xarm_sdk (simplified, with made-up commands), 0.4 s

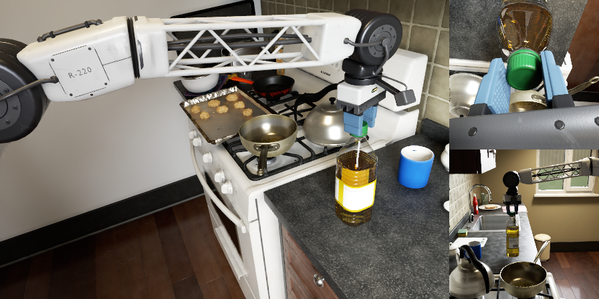R 1080 -96 1189, 0 0 -100, -96 -28 0, 35. Camera 635 -596 1556, 22 82 -52, 93 -35 -15
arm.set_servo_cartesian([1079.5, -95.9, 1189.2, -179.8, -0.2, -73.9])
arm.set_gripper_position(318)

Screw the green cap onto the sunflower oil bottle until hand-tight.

arm.set_servo_cartesian([1079.5, -95.5, 1168.1, -179.8, -0.1, -84.8])
arm.set_gripper_position(232)
